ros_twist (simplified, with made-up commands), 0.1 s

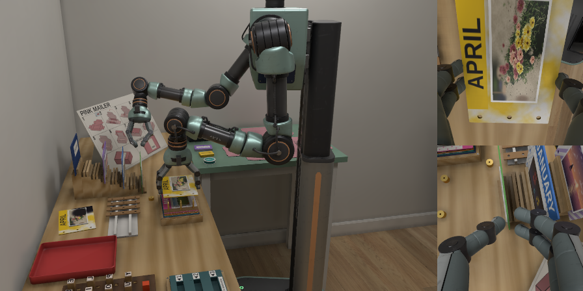R 555 -69 153, -7 58 -81, 98 18 4, 10, tips 0 -14 145, 12 13 147, -12 13 147. L 356 199 96, 4 -13 -99, -97 -24 0, 105, tips 0 63 146, 12 -60 147, -12 -59 147. Base. Camera 132 1413 668, 7 -94 -33, -100 -7 -1

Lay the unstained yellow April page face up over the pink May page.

right_twist: {linear: {x: 0.003, y: -0.005, z: -0.001}, angular: {x: 0.02, y: -0.06, z: -0.01}}
right_gripper: {position: 0.010}
right_thumb: {thumb_x: 0.000, thumb_y: 0.000, thumb_z: 0.000}
right_index: {index_x: 0.000, index_y: 0.000, index_z: 0.000}
right_middle: {middle_x: 0.000, middle_y: 0.000, middle_z: 0.000}
left_twist: {linear: {x: -0.003, y: -0.001, z: -0.008}, angular: {x: 0.00, y: 0.00, z: 0.00}}
left_gripper: {position: 0.090}
left_thumb: {thumb_x: 0.000, thumb_y: 0.000, thumb_z: 0.000}
left_index: {index_x: 0.000, index_y: 0.000, index_z: 0.000}
left_middle: {middle_x: 0.000, middle_y: 0.000, middle_z: 0.000}
cmd_vel: {linear: {x: 0.000, y: 0.000}, angular: {z: 0.00}}
